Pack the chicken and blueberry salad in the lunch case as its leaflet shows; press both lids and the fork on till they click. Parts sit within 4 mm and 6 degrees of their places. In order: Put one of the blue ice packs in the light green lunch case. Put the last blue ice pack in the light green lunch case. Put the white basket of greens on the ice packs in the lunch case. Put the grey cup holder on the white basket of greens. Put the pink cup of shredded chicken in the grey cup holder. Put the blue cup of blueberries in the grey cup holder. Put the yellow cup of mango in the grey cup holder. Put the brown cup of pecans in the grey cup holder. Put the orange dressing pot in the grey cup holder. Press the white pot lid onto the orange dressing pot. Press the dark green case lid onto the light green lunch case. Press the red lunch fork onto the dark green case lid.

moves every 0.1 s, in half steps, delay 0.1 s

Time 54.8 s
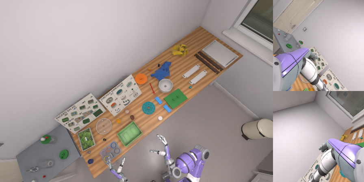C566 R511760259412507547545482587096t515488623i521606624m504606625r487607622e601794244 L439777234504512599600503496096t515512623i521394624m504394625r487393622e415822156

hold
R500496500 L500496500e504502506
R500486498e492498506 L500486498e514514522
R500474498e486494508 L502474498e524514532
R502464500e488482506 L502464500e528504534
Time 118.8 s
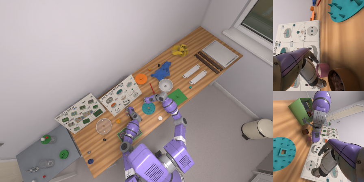C566 R499820367472581552412500453032t516514624i515579626m506544574r490540566e573812305 L443858344432573500499500400042t515493625i515414626m507456574r490459566e453804251

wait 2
Lt500496500i500503500
hold
Li500503500
Lt500497500i500504500
Lt500497500i500504500
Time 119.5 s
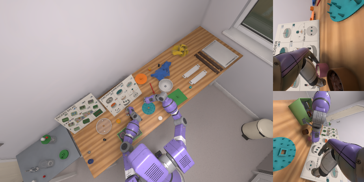C566 R499820367472581552412500453032t516514624i515579626m506544574r490540566e573812305 L443859344432573501499500400036t515489625i515418626m507456574r490459566e453804251

Lt500497500i500504500
Lt500497500i500505500
Lt500496500i500505500
Li500506500
Lt500496500i500506500
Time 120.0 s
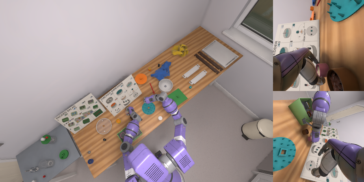C566 R499820367472581552412500453032t516514624i515579626m506544574r490540566e573812305 L443859344432573501499500400028t515484625i515425626m507456574r490459566e453804250

Lt500499499i500503499
Lt501492499i501508499m500500499r500500499
Lt501485498i502514497m500500497r500500497
Lt501481497i502517496
L500492500m500500497r500500497
L500480498t501481496i502518496m500500497r500500497
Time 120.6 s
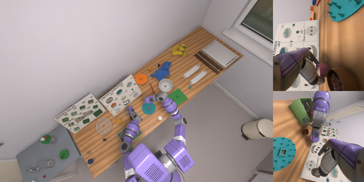C566 R499820367472581552412500453032t516514624i515579626m506544574r490540566e573812305 L443859344432573500499500400026t515483624i515427625m507456571r490459563e453804250

L498462492m500500497
L498444480500502500500m500500497r500500497e448482488
L496432464500504500500e426468481
L492432444498504500500m500500497r500499497e418468471
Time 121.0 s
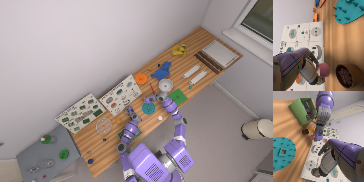C566 R499820367472581552412500453032t516514624i515579626m506544574r490540566e573812305 L443849341432573502498500400025t515482624i515427626m507456567r490459560e447802249

L491434432498504500500e420476461
L491438424500504498500m500500497r500499498e426482455
L491444418
L491452414498502500500m500499498r500499499
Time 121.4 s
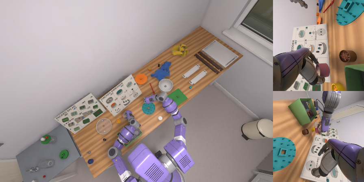C566 R499820367472581552412500453032t516514624i515579626m506544574r490540566e573812305 L441835327432573505494501400025t515482624i515427626m507456564r490458557e429797241

L491458408498504500500
L491466408498504500500
L489474406498502500500e452490444
L489484402498502500500e455492438
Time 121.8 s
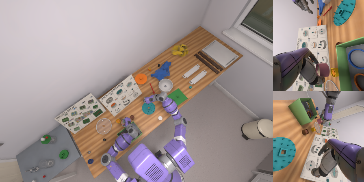C566 R499820367472581552412500453032t516514624i515579626m506544574r490540566e573812305 L439827307432573507491501400026t515482624i515427626m507455563r490457556e417795229

L491496406498504500500e461498436
L491508410
L491516426498502500500
L494520444
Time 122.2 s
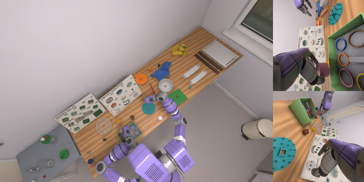C566 R499820367472581552412500453032t516514624i515579626m506544574r490540566e573812305 L437827288433573508488500401026t515482624i515427626m507455563r490457556e408794215

L496516464
L498508484500500500500
hold
hold
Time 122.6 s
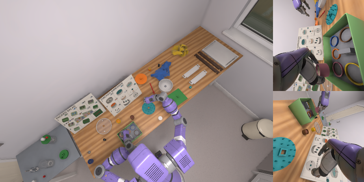C566 R499820367472581552412500453032t516514624i515579626m506544574r490540566e573812305 L436829281433573509487501401026t515482624i515427626m507455563r490457556e406796207

L500518500500500502500
L498538498
L498552498
L498556498e506520492
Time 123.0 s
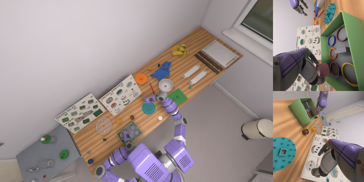C566 R499820367472581552412500453032t516514624i515579626m506544574r490540566e573812305 L436834281432573509487500401026t515482624i515427626m507455563r490457556e406798207

L500544500e504514496
L500528500e506510498
L500516500500500500500
L500514500
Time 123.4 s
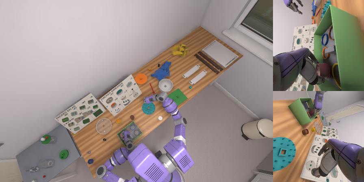C566 R499820367472581552412500453032t516514624i515579626m506544574r490540566e573812305 L436843281432573509488500401026t515482624i515427626m507455563r490457556e407802205

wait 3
L500504500t501491499i501510498
Lt501500500i500501500
Lt500501500i500499500
L500502500t500501500i500498500
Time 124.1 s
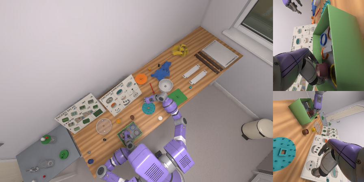C566 R499820367472581552412500453032t516514624i515579626m506544574r490540566e573812305 L436844281432573509488501401028t514484624i515426626m507455563r490457556e408802205

Lt500502500i500498500
Lt501502500i501498500
L500498500t501505500i501494500m500501504r500501503
Lt501502500i500495500m500501506r500502506
Lm500500506r500502507
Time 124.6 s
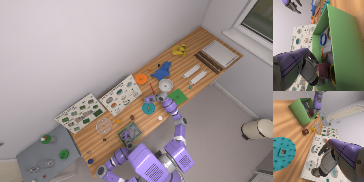C566 R499820367472581552412500453032t516514624i515579626m506544574r490540566e573812305 L436844281432573509488500401034t515487624i515421626m507456565r490458558e408802205

Lm500500506r500501506
L500490500m500500505
L500474500m500501504r500500502
L500456500
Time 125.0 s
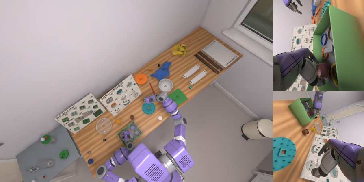C566 R499820367472581552412500453032t516514624i515579626m506544574r490540566e573812305 L436843281432573509488500401035t515487624i515419626m507456572r490460565e408802205

L500442500r500500501
L500436500
L500434500e492464514
L500442500e492466514
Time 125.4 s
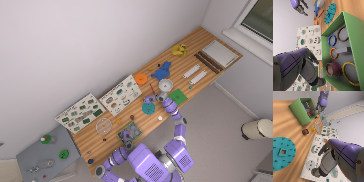C566 R499820367472581552412500453032t516514624i515579626m506544574r490540566e573812305 L436830281432573509488501401034t515487624i515419626m507457574r490460566e406798207

L500452500
L500470498
L500486500
hold
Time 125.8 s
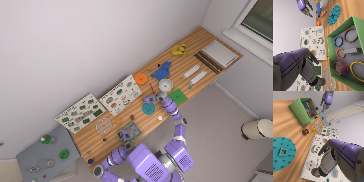C566 R499820367472581552412500453032t516514624i515579626m506544574r490540566e573812305 L436821281432573509487500401034t515487624i515419626m507457574r490460566e405792209

hold
hold
L498502500498500500500
L494504500496500498500e500506494
L490504498494500496500e502514490
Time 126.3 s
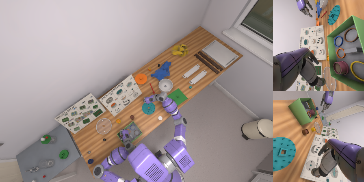C566 R499820367472581552412500453032t516514624i515579626m506544574r490540566e573812305 L436822281432573508488499401034t515487624i515419626m507457574r490460566e405792209

L486506498490502494500e502520484
L482510496488504494500e502524480
L478512494486504492500e502526476
L472514492486504490500e504530472
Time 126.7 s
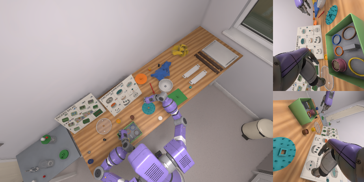C566 R499820367472581552412500453032t516514624i515579626m506544574r490540566e573812305 L433824280435576503486492401034t515487624i515419626m507457574r490460566e405796206

L466514490486506488500e504532466
L460516486484508486500e506534460
L454518482484508486500e508536456
L448518476486510484500e510534450
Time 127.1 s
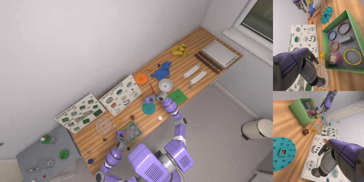C566 R499820367472581552412500453032t516514624i515579626m506544574r490540566e573812305 L425827277443582497480483404034t515487624i515419626m507457574r490460566e406803199

L442520470488510484500e510534444
L434518463492512484500e513532440
L430518457496512484500e515530436
L426516449498512484500e517524434
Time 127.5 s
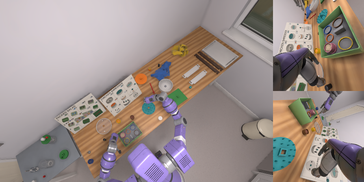C566 R499820367472581552412500453032t516514624i515579626m506544574r490540566e573812305 L413831270453588495469479407034t515487624i515419626m507457574r490460566e409810187

L424512443502512486500e517518432
L421508437506512490500e517514430
L421502433510510494500e519510434
L421494431512508498500e519502436
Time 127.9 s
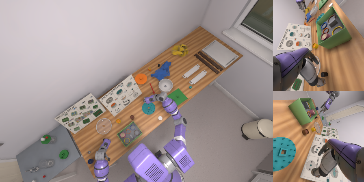C566 R499820367472581552412500453032t516514624i515579626m506544574r490540566e573812305 L397834258462592502459485410034t515487624i515419626m507457574r490460566e412814172

L421490427514508502500e517496438
L423484425514508506500e517492440
L425476425516506510500e514488444
L431470429516504512500
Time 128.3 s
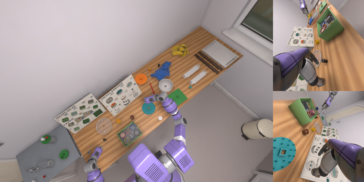C566 R499820367472581552412500453032t516514624i515579626m506544574r490540566e573812305 L380831243461591515454494412034t515487624i515419626m507457574r490460566e416814158

L437466431514504514500
L443462436514504516500e510480458
L448462442512504516500e510478460
L454462448512502516500e508480466
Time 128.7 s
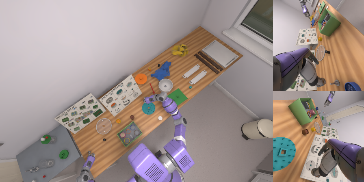C566 R499820367472581552412500453032t516514624i515579626m506544574r490540566e573812305 L366823229452584526451500413034t515487624i515419626m507457574r490460566e419811148

L462464456510502516500e508484472
L470468462508502514500e506486478
L476472470506500512500e506488482
L482480478504500510500e504490486
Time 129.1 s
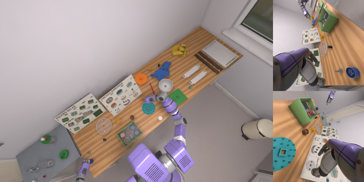C566 R499820367472581552412500453032t516514624i515579626m506544574r490540566e573812305 L359815220444576533449501414034t515487624i515419626m507457574r490460566e421807142

L490488488
L496494494
hold
hold
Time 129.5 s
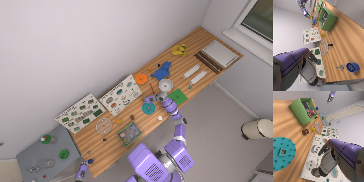C566 R499820367472581552412500453032t516514624i515579626m506544574r490540566e573812305 L357813217442574534449500414034t515487624i515419626m507457574r490460566e421806140

L500518502500496500500t500501500i500499500
L502538504500492500500t500505500i500495500
L502558504500488500500
L502572504500484500500
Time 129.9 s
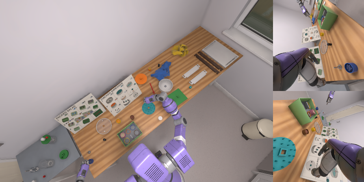C566 R499820367472581552412500453032t516514624i515579626m506544574r490540566e573812305 L357818218441574532453500412038t515490624i515416626m507457574r490460566e423808140

L502582504500482502500
L502588504502480502500
L502584504502482500500
L502578504500484500500
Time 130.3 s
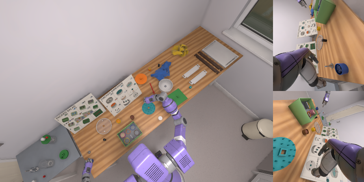C566 R499820367472581552412500453032t516514624i515579626m506544574r490540566e573812305 L357836218436573524465500406041t515492624i515414626m507457574r490460566e430817141

L502560502500486500500
L502546502500490500500
L500526502
hold
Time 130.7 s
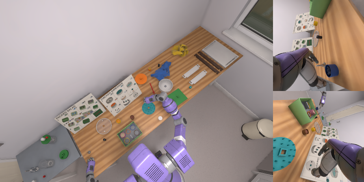C566 R499820367472581552412500453032t516514624i515579626m506544574r490540566e573812305 L357848219435574518473500404041t515492624i515414626m507457574r490460566e436823142

hold
hold
L498512500
L496528500
L494540502
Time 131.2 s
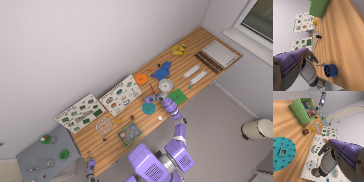C566 R499820367472581552412500453032t516514624i515579626m506544574r490540566e573812305 L357849219435573518473500404041t515492624i515414626m507457574r490460566e436823143

L492542502498500500500
L490534502
L494526502
L498512500
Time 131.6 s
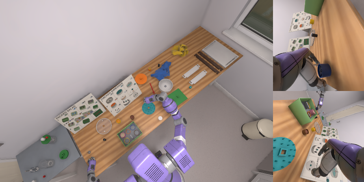C566 R499820367472581552412500453032t516514624i515579626m506544574r490540566e573812305 L355857219435574518473499404041t515492624i515414626m507457574r490460566e436825145

L500504500
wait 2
Lt500494500i500504500
hold
Lt500494500i500504500
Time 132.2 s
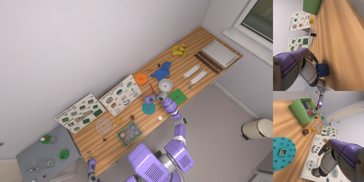C566 R499820367472581552412500453032t516514624i515579626m506544574r490540566e573812305 L355859219435574518473499404040t515491624i515415626m507457574r490460566e437825145

Lt500496500i500505500
Lt500497500i500505500
Lt500497500i500505500
Lt500497500i500506500
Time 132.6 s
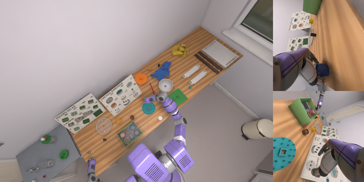C566 R499820367472581552412500453032t516514624i515579626m506544574r490540566e573812305 L355859219435574518473499404030t515485624i515421626m507457574r490460566e437825145

Lt500496500i500506500
Lt500501500i500501500
Lt501494499i501506499r500500499
Lt501487498i501512497m500500497r500500497
Lt501482497i502517496
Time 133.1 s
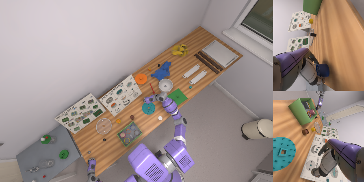C566 R499820367472581552412500453032t516514624i515579626m506544574r490540566e573812305 L355859219435574518473499404027t515483624i515425626m507457574r490460566e437825145

L500492500m500500497r500500497
L502476502500502500500t501482497i502517497m500500497r500500497
L512460508500508500500m500500497
L528450520500516500500m500500497r500500497
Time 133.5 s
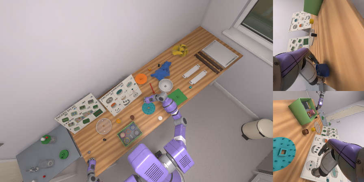C566 R499820367472581552412500453032t516514624i515579626m506544574r490540566e573812305 L355857219435574518473499404025t515482624i515427625m507457570r490460562e436825145

L546448532500524500500
L560448545500530500500i502517496m500500497r500499497
L572450553500532500500
L576454557500530500500
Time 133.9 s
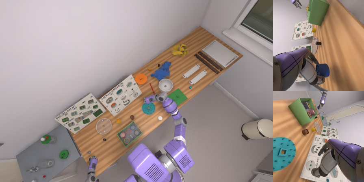C566 R499820367472581552412500453032t516514624i515579626m506544574r490540566e573812305 L364846226438573528458499409025t515482624i515427626m507457567r490459559e434821142

L576462557500530498500m500499498r500499498e484496512
L577464561500532498500
L577468561502532500500
L578470559502532500500
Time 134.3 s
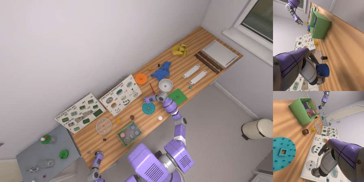C566 R499820367473581552411500453032t516514624i515579626m506544574r490540566e573812305 L381837239446574541438499421025t515482624i515427625m507456564r490458556e430819144

L580472559500532498500
L581474561500532498500
L579478563500532500500e474504548
L581480563500532500500e476510558
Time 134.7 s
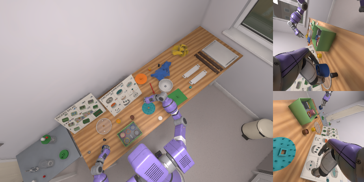C566 R499820367473581552411500453032t516514624i515579626m506544574r490540566e573812305 L399831252457574552422499438025t515482624i515427625m507456564r490458556e424817150

L581482563500532500500e479512566
L579486563502532498500
L579488563502532498500
L581492565500532498500
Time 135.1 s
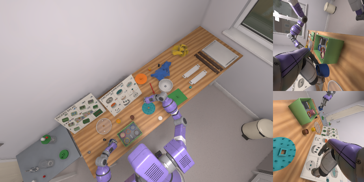C566 R499820367473581552411500453032t516514624i515579626m506544574r490540566e573812305 L416827266470574561409499458025t515482624i515427625m507456564r490458556e419820164

L581492565500532500500
L581496565500532500500
L581500563500532500500
L583504565502532500500
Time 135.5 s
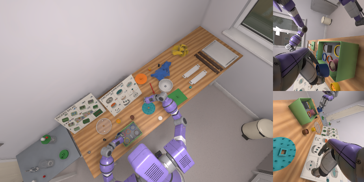C566 R499820367473581552411500453032t516514624i515579626m506544574r490540566e573812305 L434826280486574566402499480025t515482624i515427625m507456564r490458556e418822182

L577508561502528500500
L572512557500528498500
L562514549500524498500
L546512536500518500500
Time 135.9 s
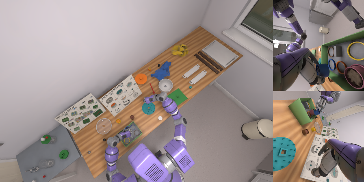C566 R499820367473581552411500453032t516514624i515579626m506544574r490540566e573812305 L452828294501574568400499503025t515482624i515427625m507456564r490458556e422823201

L530508524500512500500
L512504510
hold
hold
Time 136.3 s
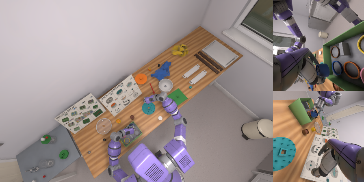C566 R499820367472581552411500453032t516514624i515579626m506544574r490540566e573812305 L459830300508574567401499512025t515482624i515427625m507456564r490458556e425823208

hold
L502516498e508512494
L504534494e512518486
L502548494e514520482
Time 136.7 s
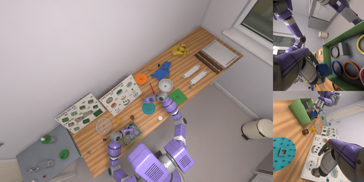C566 R499820367472581552412500453032t516514624i515579626m506544574r490540566e573812305 L459831299508574567401499512025t515482624i515427625m507456564r490458556e425824208

L500550498
L500544500
L500528500
L500518500500500502500
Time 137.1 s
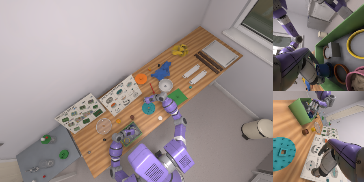C566 R499820367472581552412500453032t516514624i515579626m506544574r490540566e573812305 L460841299508574567401500512025t515482624i515427625m507456564r490458556e428828204

L500512500
L500506500
hold
hold
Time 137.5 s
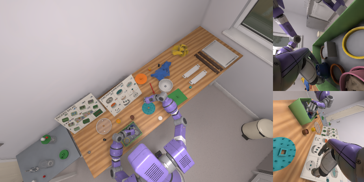C566 R499820367472581552412500453032t516514624i515579626m506544574r490540566e573812305 L460844299507574567401499512026t514483624i515427625m507456564r490458556e428829203

L500502500t501491499i501508499
L500504500t501500500i500501500
L500502500t500501500i500499500
Lt500501500i500498500
Lt500502500i500498500
Lt500502500i500498500
Lt501505500i501494500m500501504r500501504
Lt501502500m500500506r500501505
Lm500500506r500501506
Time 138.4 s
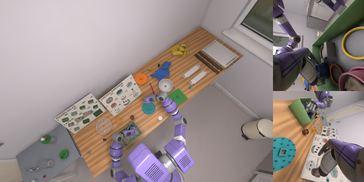C566 R499820367472581552412500453032t516514624i515579626m506544574r490540566e573812305 L460844299507574567401499512033t515487624i515421626m507456566r490459558e428829203

Li500499500m500500506r500501506
Lm500500505
Lr500500503
hold
